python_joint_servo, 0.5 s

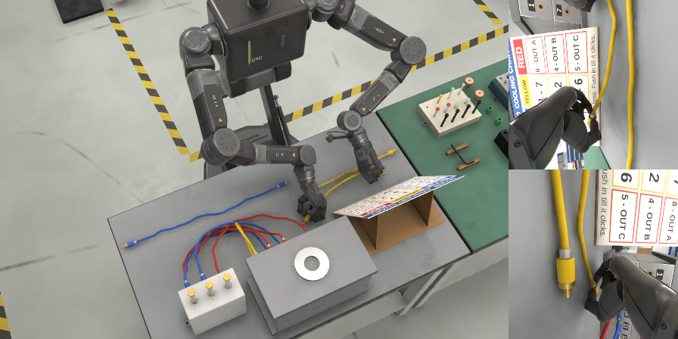R joints 75 12 -117 87 16 -76 58, 533 -65 3, 39 -59 -71, 84 55 1, 3, tips 18 33 106, 18 60 108, 6 43 69, -10 41 61, -21 40 55. L joints 63 45 -98 111 3 -75 42, 494 228 37, 37 60 -71, -85 53 0, 4, tips 17 -34 106, 18 -60 107, 6 -45 63, -10 -42 56, -22 -42 51. Torso joints 340. Base. Camera 1173 -534 1745, -45 19 -87, 41 91 -1
right.servo_j([1.311, 0.207, -2.034, 1.521, 0.273, -1.330, 1.010])
right.gripper.move(0.003)
right.move_thumb(0.018, 0.033, 0.106)
right.move_index(0.018, 0.060, 0.108)
right.move_middle(0.006, 0.043, 0.069)
right.move_ring(-0.010, 0.041, 0.061)
right.move_little(-0.021, 0.040, 0.055)
left.servo_j([1.108, 0.787, -1.708, 1.936, 0.053, -1.301, 0.725])
left.gripper.move(0.004)
left.move_thumb(0.017, -0.034, 0.106)
left.move_index(0.018, -0.060, 0.107)
left.move_middle(0.006, -0.045, 0.063)
left.move_ring(-0.010, -0.042, 0.056)
left.move_little(-0.022, -0.042, 0.051)
torso.move(0.340)
base.move(0.000, 0.000, 0.000)

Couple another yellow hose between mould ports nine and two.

right.servo_j([1.410, 0.315, -2.038, 1.683, 0.263, -1.242, 0.921])
right.gripper.move(0.000)
right.move_thumb(0.018, 0.037, 0.103)
right.move_index(0.019, 0.053, 0.105)
right.move_middle(0.006, 0.043, 0.065)
right.move_ring(-0.010, 0.042, 0.057)
right.move_little(-0.021, 0.041, 0.053)
left.servo_j([1.173, 0.810, -1.679, 2.009, 0.100, -1.194, 0.630])
left.gripper.move(0.000)
left.move_thumb(0.018, -0.039, 0.104)
left.move_index(0.019, -0.054, 0.104)
left.move_middle(0.006, -0.045, 0.062)
left.move_ring(-0.011, -0.042, 0.056)
left.move_little(-0.021, -0.041, 0.051)
